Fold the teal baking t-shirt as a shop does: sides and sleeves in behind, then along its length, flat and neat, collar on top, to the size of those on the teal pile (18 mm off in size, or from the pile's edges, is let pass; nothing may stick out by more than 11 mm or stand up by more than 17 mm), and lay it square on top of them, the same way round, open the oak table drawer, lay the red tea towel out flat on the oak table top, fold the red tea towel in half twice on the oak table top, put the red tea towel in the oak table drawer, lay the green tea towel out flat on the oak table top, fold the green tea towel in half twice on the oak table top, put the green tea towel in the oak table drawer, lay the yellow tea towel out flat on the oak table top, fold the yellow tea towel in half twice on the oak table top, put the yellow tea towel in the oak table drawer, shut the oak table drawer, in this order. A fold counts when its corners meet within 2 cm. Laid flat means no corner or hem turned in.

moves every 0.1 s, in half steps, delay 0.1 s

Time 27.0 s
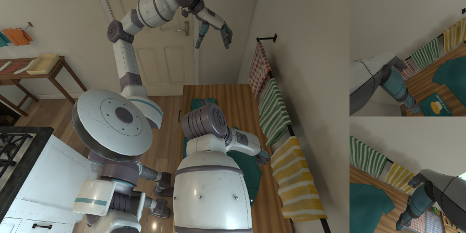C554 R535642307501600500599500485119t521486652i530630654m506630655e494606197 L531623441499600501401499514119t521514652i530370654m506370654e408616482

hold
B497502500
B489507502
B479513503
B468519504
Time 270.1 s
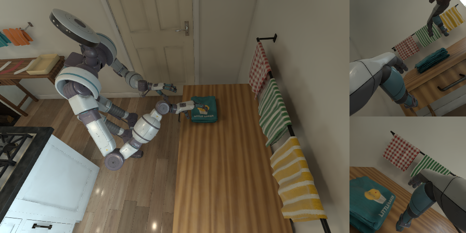C554 R509734422552585501585448505119t521486652i530630654m506630654e375745352 L456767500571569489431572511095t522498653i529383655m506382655e326765596

L488520464499500494500t500496500i500503500
R500500500 L491520463499500494500t500493500i500506500m500505500
L492520464499500494500t500497500i500503500m500505500
L494522465499498494500t500495500i500506500m500505500
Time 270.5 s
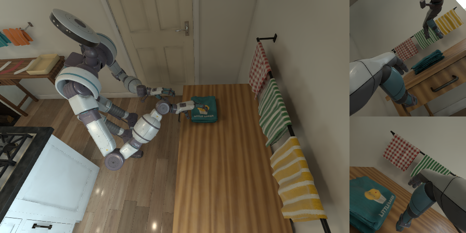C554 R509734422552585501585448505119t521486652i530630654m506630654e375745352 L454770493574567489434575510086t522494654i529388655m506388655e323768589

L493522467499498494500t500497500i500507500m500505500
L496522466500498496500t500494500i501510500m500505500e491514463
L498522466500498496500t500497500i501503500m500505500
L504522467499498494500t500495500i500503500m500505500
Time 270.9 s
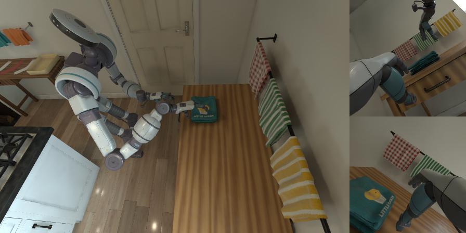C554 R509734422552585501585448505119t521486652i530630654m506630654e375745352 L453775486576564490437577508074t522490654i530397655m506395655e319772580

L507524467t500493500i500505500m500505500
L510524466499498497500t500490500i500504500m500505500
L513526465500498496500t500491500i500505500m500506500
L516528465499498494500t500492500i500506500m499505500
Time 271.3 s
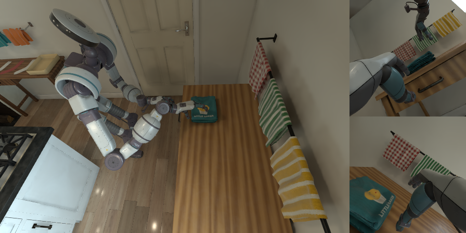C554 R509734422552585501585448505119t521486652i530630654m506630654e375745352 L454780478579561491439579507060t522482654i530402655m506401655e319775571

L519526467t499497500m499506500
L522526469499498497500t499497500i500506500m500505500e526512471
L525528469500498496500t500496500i500507500m500506500
L524528470500498496500i500507500m500506500
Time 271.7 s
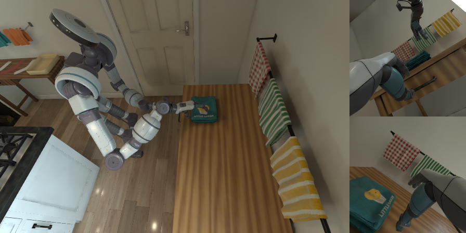C554 R509734422552585501585448505119t521486652i530630654m506630654e375745352 L458786471581558492442581506047t521475654i530408655m506408655e323778563

L522524474499498497500t500495500i500505500m500506500
L519518479499500497500t500495500i500504500m500505500
L514514485t500496499i500504499m500501499
L507510493t500490498i500507498m500503499
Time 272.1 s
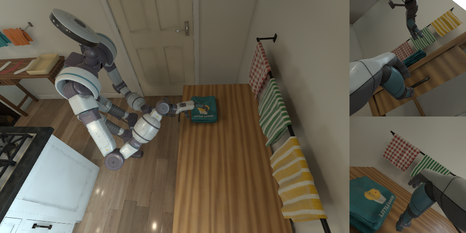C554 R509734422552585501585448505119t521486652i530630654m506630654e375745352 L464791465583556493445583505033t522469654i530416655m506416655e329780557

Lt500499500i500500499m500501500
Li500498500
hold
hold
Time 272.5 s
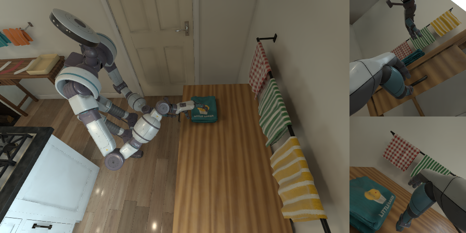C554 R509734422552585501585448505119t521486652i530630653m506630654e375745352 L464792465583556493444583505030t522467653i530417654m506417655e329780557

L503502499
L508504498
L513508499t500499500
L517512499i500498501
L520514499t500498500i500499501
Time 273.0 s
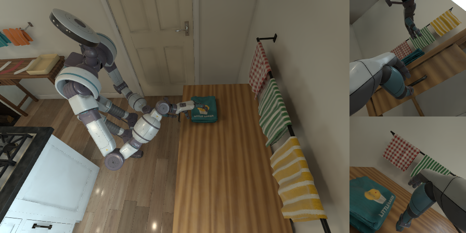C554 R509734422552585501585448505119t521486652i530630654m506630654e375745352 L466793464583556493445583505030t522467653i530417654m506417655e330781556

L521514497t500499500
L518514497t500499500i500502500m500501500
L517512499t500501500
L513510499m500501500
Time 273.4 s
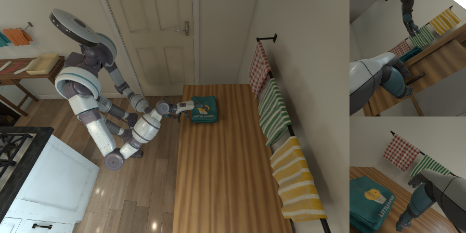C554 R509734422552585501585448505119t521486652i530630654m506630654e375745352 L470796464583556493445583505028t522465653i530417655m506417655e335781555

L510508499
L506504499
hold
hold
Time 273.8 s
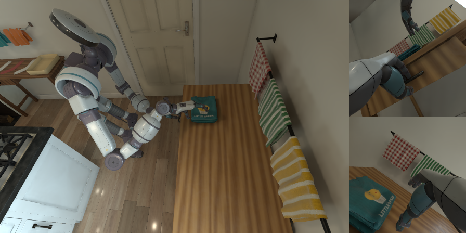C554 R509734422552585501585448505119t521486652i530630654m506630654e375745352 L472798464583556493444583505028t522466653i530418655m506418654e336781554

Lt500499500i500501500
Lt500496500i500505500m500504500
Lt500494500i500506500m500505500
Li500506500m500505500
Lt500495500i500506500m500505500
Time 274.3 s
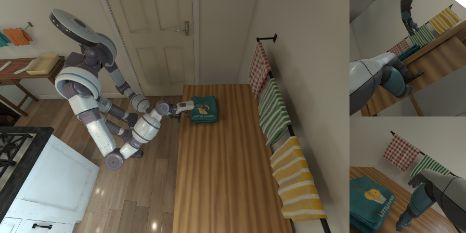C554 R509734422552585501585448505119t521486652i530630654m506630654e375745352 L472798463583556493444583505020t522462653i530423655m506422655e336781554

Lt500495500i500506500m500505500
Lt500495500i500507500m500505500
Lt500495500i500507500m500505500
Lt500495500i500507500m500505500
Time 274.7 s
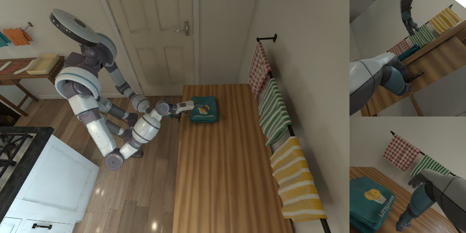C554 R509734422552585501585448505119t521486652i530630654m506630654e375745352 L472798463583556493444583505007t522456654i530430655m506428655e336781554

Lt499495500i500505499m500505500
Lt499500500i500502499m500505500
Lt500491497i499509497m500502499
Lt502478491i499518493m501505496
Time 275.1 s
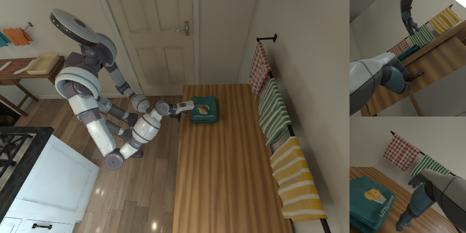C554 R509734422552585501585448505119t521486652i530630654m506630654e375745352 L472798464583556493444583505001t521454654i530432655m506433655e336781554

Lt504466485i499525489m501509494
Lt505466484i499526488
Li499526488m500509496
hold
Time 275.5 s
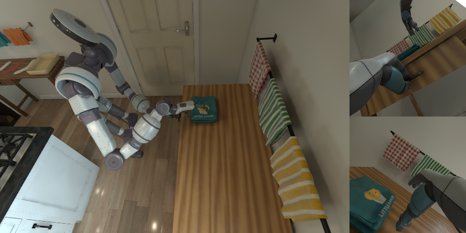C554 R509735422552585501585448505119t521486652i530630654m506630654e375745352 L473798464583556493444583505000t522450652i529435655m506436653e336781554

hold
Lm501507496
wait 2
L494494501
L487494501
L480496501
L476496501
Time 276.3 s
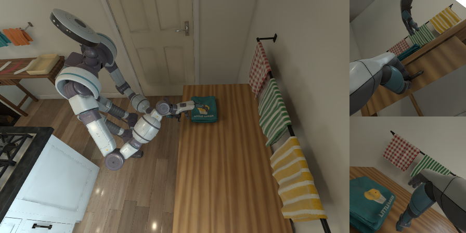C554 R509735422552585501585448505119t521486652i530630654m506630654e375745352 L472798464582556493444583505000t522450652i529434655m507436653e336781554

L476496501
L476496501
L476496501
L476496501
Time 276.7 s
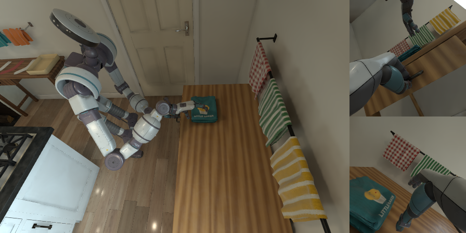C554 R509735422552585501585448505119t521486652i530630654m506630654e375745352 L468798464583556493444583505000t522450652i529434655m507436653e333781555

L476496501
L476496501
L477496502
hold
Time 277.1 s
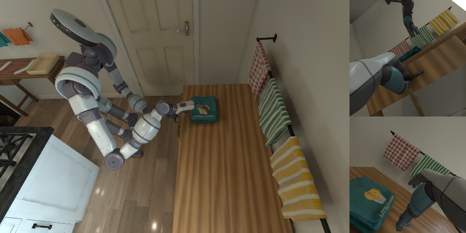C554 R509735422552585501585448505119t521486652i530630654m506630654e375745352 L464798464583556493444583505000t522449652i529434655m507436653e330781557

hold
L496496500
hold
L490496501
L473496502
L455496504
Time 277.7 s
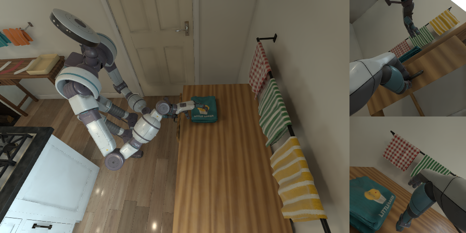C554 R509735422552585501585448505119t521486652i530630654m506630654e375745352 L462798465583556493444583505000t522449652i529434655m507436653e328780558

L445496505
L445496505
L446496503
L446496503
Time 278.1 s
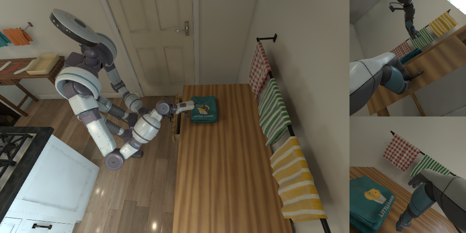C554 R509735422552585501585448505119t521486652i530630654m506630654e375745352 L453798465583556493444583505000t522449652i529434655m507436653e322779560

L446498503
L445498505
L445498505
L446498503
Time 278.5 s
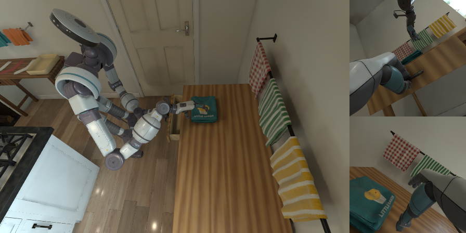C554 R509735422552585501585448505119t521486652i530630654m506630654e375745352 L443798466583556493444583505000t522449652i529434655m507436653e315777564

L446498503
L446498503
L445498505
L445498505
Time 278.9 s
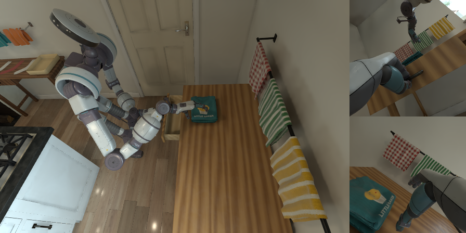C554 R509735422552585501585448505119t521486652i530630654m506630654e375745352 L431798467583556493444583505000t522449652i529434655m507436653e307773568

L446498503
L448500502
L467500500
L486498500
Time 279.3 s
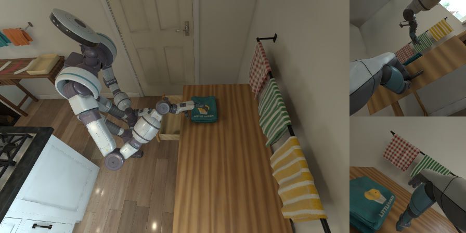C554 R509735422552585501585448505119t521486652i530630654m506630654e375745352 L422798468583556493444583505000t522449652i529434655m507436653e303771570

hold
hold
hold
Le527504517
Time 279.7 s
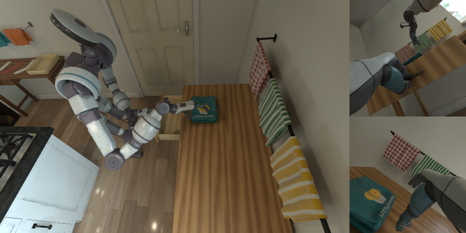C554 R509735422552585501585448505119t521486652i530630654m506630654e375745352 L420798468582556493444583505000t522448652i529435655m507437652e302771571

Le553506532
L497496498500500500500e563506536
Le563504531
Le564504529
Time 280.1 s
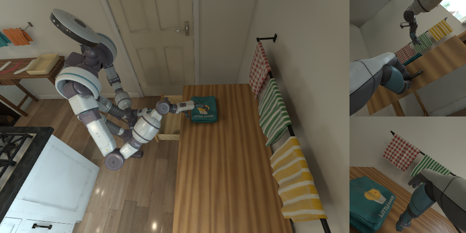C554 R509735422552585501585448505119t521486652i530630654m506630654e375745352 L420798468583556493444583504000t522449652i529435655m507437652e311772576

Le564502527
Le565502525
Le567500522
Le566498519
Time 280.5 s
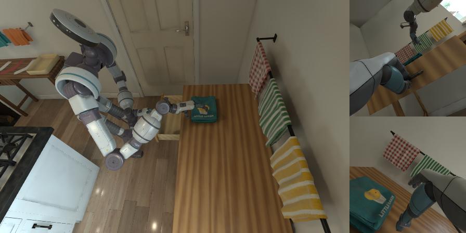C554 R509735422552585501585448505119t521486652i530630654m506630654e375745352 L420798468583556493444583504000t522448652i529435655m507437652e325772582

Le566498516
Le566496512
L498496496e567496510
Le567494507
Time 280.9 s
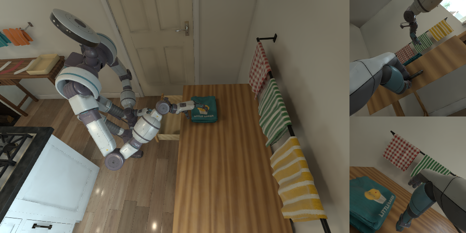C554 R509734422552585501585448505119t521486652i530630654m506630654e375745352 L420798468583556493444583504000t521449652i529435655m507437652e340772586

Le566494504
Le567492503
L495496497e554494501
L489496498e524498499
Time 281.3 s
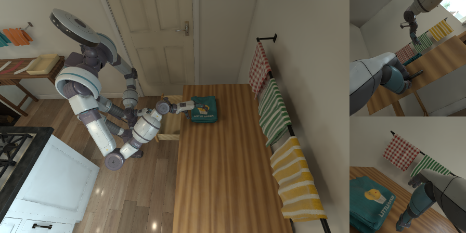C554 R509735422552585501585448505119t521486652i530630653m506630654e375745352 L420798468583556493444583504000t521448652i529435655m507437652e357770587

L485496497
L482496498
L482496498
L482496498
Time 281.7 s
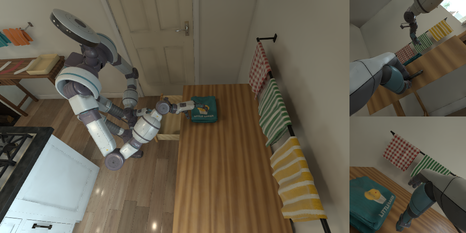C554 R509735422552585501585448505119t521486652i530630653m506630654e375745352 L418798469583556493444583504000t521448652i529435655m507437652e357770587

L482496498
L482496498
L482496498
L482496498
